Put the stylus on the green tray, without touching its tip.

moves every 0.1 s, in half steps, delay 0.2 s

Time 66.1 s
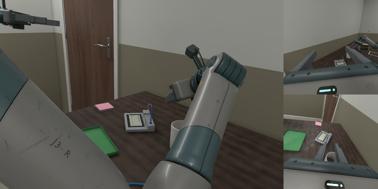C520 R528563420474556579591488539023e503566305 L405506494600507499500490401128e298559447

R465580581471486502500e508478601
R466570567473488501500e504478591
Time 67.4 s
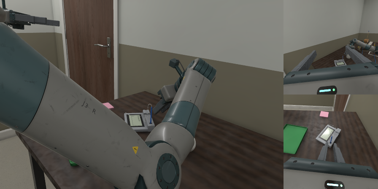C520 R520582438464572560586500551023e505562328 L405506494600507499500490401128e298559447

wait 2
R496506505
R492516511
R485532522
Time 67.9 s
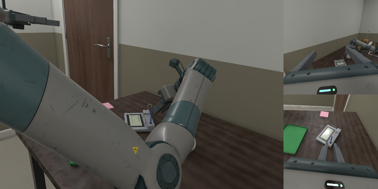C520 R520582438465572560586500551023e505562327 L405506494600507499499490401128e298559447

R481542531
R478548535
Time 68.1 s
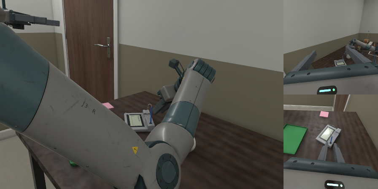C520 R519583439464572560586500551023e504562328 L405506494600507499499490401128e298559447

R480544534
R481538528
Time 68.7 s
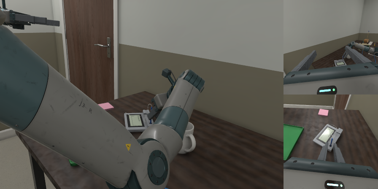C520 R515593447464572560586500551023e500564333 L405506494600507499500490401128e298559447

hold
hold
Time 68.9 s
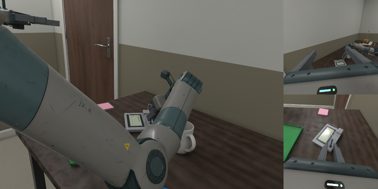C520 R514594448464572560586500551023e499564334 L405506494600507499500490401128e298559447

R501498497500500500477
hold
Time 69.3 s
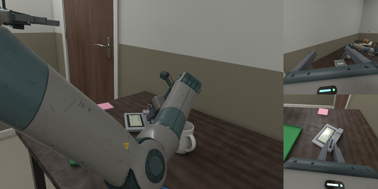C520 R514595448464572560586500551005e499564334 L405506494600507499499490401128e298559447

R498496496
R498490496e497502506
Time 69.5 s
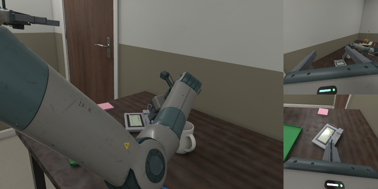C520 R514595448464572560586500551004e499564334 L405506494600507499500490401128e298559447

R498478496e499498507
R499460498e505492509
R501442497e512486509
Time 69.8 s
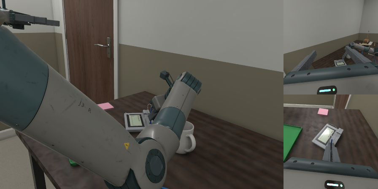C520 R514594448465572560586500551004e499564334 L405506494600507499499490401128e298559447

R501442497
R501448497
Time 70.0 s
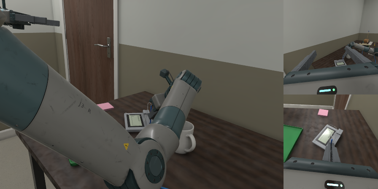C520 R514591448465572560586500551004e500564335 L405506494600507499499490401128e298559447

R501468497500500500500
hold
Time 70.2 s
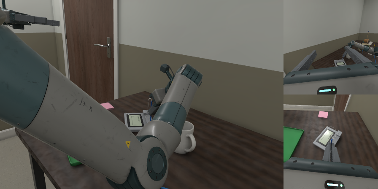C520 R514587448465572560586500551004e500563335 L405506494600507499499490401128e298559447

R499492498
hold
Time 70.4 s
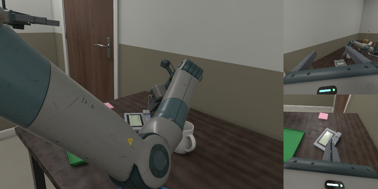C520 R514584448465572560586500551004e501562335 L405506494600507499499490401128e298559447

hold
hold
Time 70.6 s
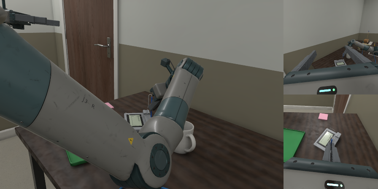C520 R514583448465572560586500551004e502562335 L405506494600507499499490401128e298559447

hold
R495496496497504504500
R488494491494510510500
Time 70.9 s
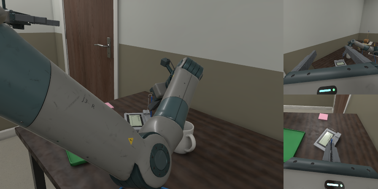C520 R514583448465572560586500551004e502562335 L405506494600507499499490401128e298559447

R475490484487522523500
R460488477481532536500
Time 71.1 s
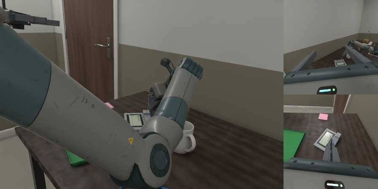C520 R514583448465572560587502549004e501562335 L405506494600507499499490401128e298559447

R444488469471542548500
R430488463465550556500e459532500
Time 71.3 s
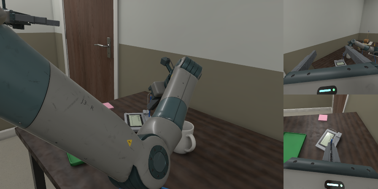C520 R511582446464572559590511542004e500563335 L405506494600507499499490401128e298559447

R423490460460554561500
R417496457459556562500
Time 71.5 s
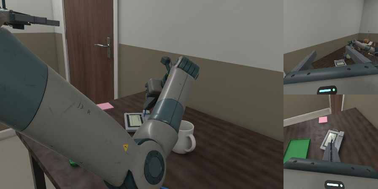C520 R506581444461571558592528528004e498566334 L405506494600507499499490401128e298559447

R415500458456556561500
R415504458456556561500e453536489
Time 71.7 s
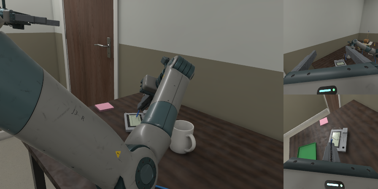C520 R499581441458571556589545510004e493569334 L405506494600507499499490401128e298559447

R416508459453556560500e461530483
R419512460452556558500e474524473
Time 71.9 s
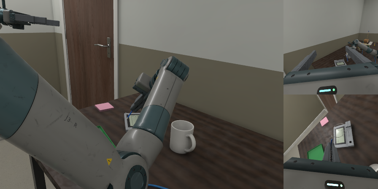C520 R493581438455570555580560490004e489572333 L405506494600507499499490401128e298559447

R420514462449554557500e478520473
R422520463448554556500e473522476
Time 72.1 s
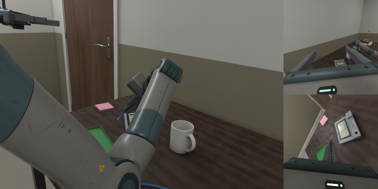C520 R486582435452570553566569470004e486575331 L405506494600507499499490401128e298559447

R426524465447554557500e478518473
R427530467446554555500e470522478
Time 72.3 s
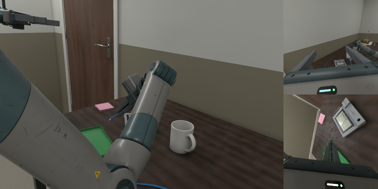C520 R480584432449569551549572451004e484576328 L405506494600507499499490401128e298559447

R433536469445554553500e478518476
R436540471442554552500e476518477
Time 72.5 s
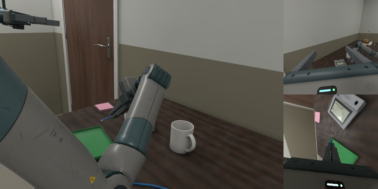C520 R474586429446569548529570434004e482578326 L405506494600507499499490401128e298559447

R444544476441554551500
R452548479440552549500
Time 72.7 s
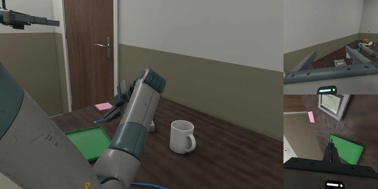C520 R470588428444568547514564424004e481579325 L405506494600507499499490401128e298559447

R459550484439550547500e471514498
R470550487439548543500e486506496
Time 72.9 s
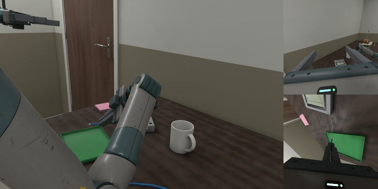C520 R465592426441567544494551414004e479581323 L405506494600507499499490401128e298559447

R477546492445544537500e491504500
R484542493453538530500
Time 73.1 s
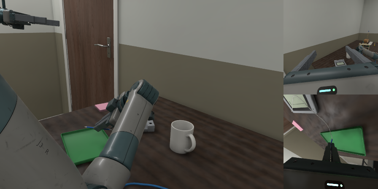C520 R462596425438566541476534409004e476582323 L405506494600507499499490401128e298559447

R488536495464528522500
R493528495476518515500
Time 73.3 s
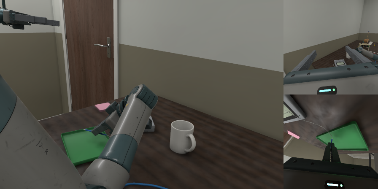C520 R460601424435566538459513410004e474583323 L405506494600507499500490401128e298559447

R495520496488510507500
R498514496495506503500
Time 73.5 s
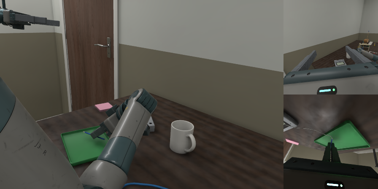C520 R459604424434566537453503412004e473583323 L405506494600507499499490401128e298559447

hold
hold
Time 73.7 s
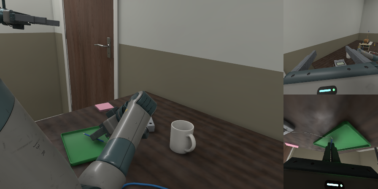C520 R459605424434566537451501413004e473583323 L405506494600507499499490401128e298559447

hold
hold
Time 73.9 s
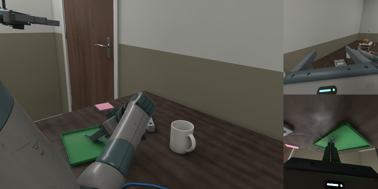C520 R459606424435566537451500413004e472584323 L405506494600507499499490401128e298559447

R499498498500500500519
hold
hold
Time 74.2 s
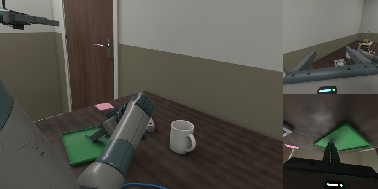C520 R459606424435566537451500413008e472584323 L405506494600507499499490401128e298559447

R501498497
R503490496
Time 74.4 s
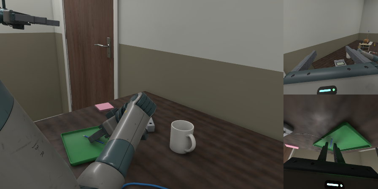C520 R459606424435566537451500413023e472584323 L405506494600507499499490401128e298559447

R508478493
R517454489500500500515e535484497
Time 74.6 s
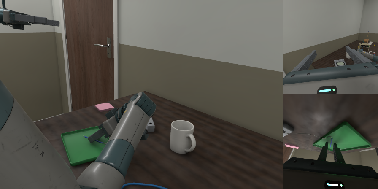C520 R459606424434566537451500413023e472584323 L405506494600507499499490401128e298559447

R531424481e565472489
R543400474500500500518e590458485
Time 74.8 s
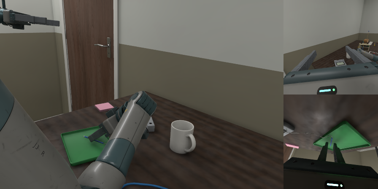C520 R460603423435566537451500413038e474583322 L405506494600507499499490401128e298559447

R551388468e608444477
R549396469501498502506e597446481
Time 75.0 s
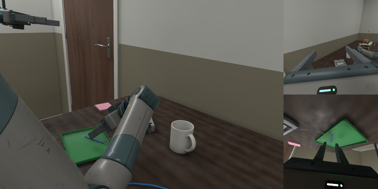C520 R463596422435566537451500413056e480580321 L405506494600507499499490401128e298559447

R540418473
R526446481
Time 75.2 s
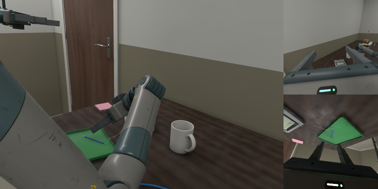C520 R466589420435566537451500413062e485578320 L405506494600507499499490401128e298559447

hold
hold
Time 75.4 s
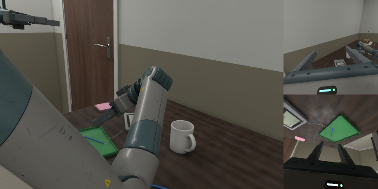C520 R469583418435566537451500413062e492574319 L405506494600507499499490401128e298559447

hold
hold
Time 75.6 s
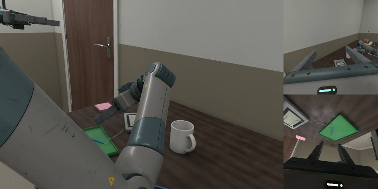C520 R470580417434566537451500413062e494572318 L405506494600507499499490401128e298559447

hold
hold
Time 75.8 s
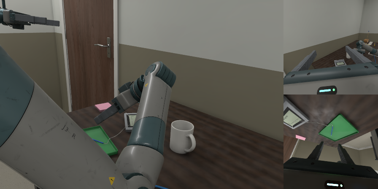C520 R470580417434566537451500413062e494572318 L405506494600507499499490401128e298559447

hold
hold
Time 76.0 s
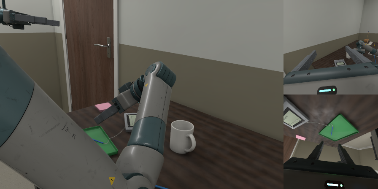C520 R470580417434566537451500413062e494572318 L405506494600507499499490401128e298559447

hold
hold
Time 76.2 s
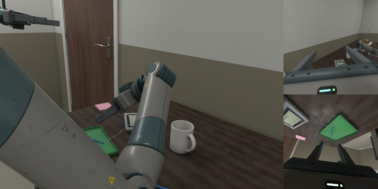C520 R470580417434566537451500413062e494572318 L405506494600507499499490401128e298559447

hold
hold
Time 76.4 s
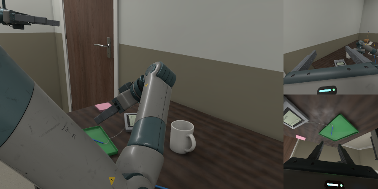C520 R470580417434566537451500413062e494572318 L405506494600507499499490401128e298559447

hold
hold
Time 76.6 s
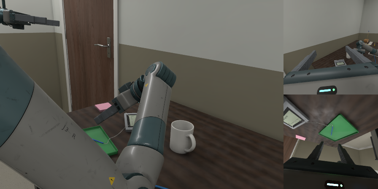C520 R470580417434566537451500413062e494572318 L405506494600507499499490401128e298559447

done
